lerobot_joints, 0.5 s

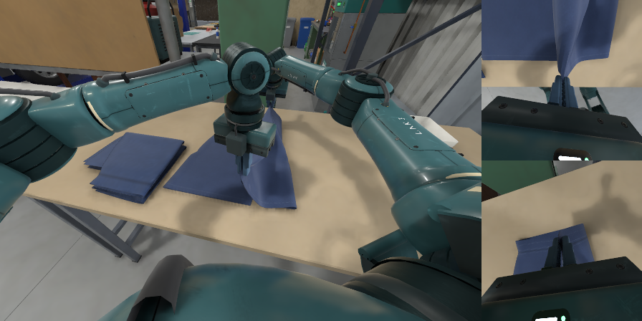R joints 93 29 -92 38 -108 71 -133, 712 -387 114, 40 -26 -88, -57 -82 -2, 6. L joints 97 -8 -81 84 96 -99 47, 358 -128 150, -1 0 -100, -72 -70 1, 3. Torso joints 296. Base. Head -20 43. Camera 107 -28 429, 69 -25 -68, -34 -94 0
{"right_j1.pos": 93.2, "right_j2.pos": 29.0, "right_j3.pos": -91.7, "right_j4.pos": 38.2, "right_j5.pos": -107.6, "right_j6.pos": 71.4, "right_j7.pos": -133.1, "right_grip.pos": 6, "left_j1.pos": 96.6, "left_j2.pos": -7.6, "left_j3.pos": -80.6, "left_j4.pos": 83.8, "left_j5.pos": 96.1, "left_j6.pos": -99.1, "left_j7.pos": 46.7, "left_grip.pos": 3, "t1.pos": 296.0, "forward.pos": 0.0, "left.pos": 0.0, "turn_left.pos": 0.0, "pan.pos": -20.1, "tilt.pos": 43.1}

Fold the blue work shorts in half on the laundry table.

{"right_j1.pos": 93.2, "right_j2.pos": 29.1, "right_j3.pos": -91.8, "right_j4.pos": 38.3, "right_j5.pos": -107.7, "right_j6.pos": 71.4, "right_j7.pos": -133.0, "right_grip.pos": 5, "left_j1.pos": 96.6, "left_j2.pos": -7.6, "left_j3.pos": -80.6, "left_j4.pos": 83.8, "left_j5.pos": 96.1, "left_j6.pos": -99.1, "left_j7.pos": 46.8, "left_grip.pos": 5, "t1.pos": 296.0, "forward.pos": 51.1, "left.pos": 75.3, "turn_left.pos": -4.3, "pan.pos": -20.0, "tilt.pos": 43.1}
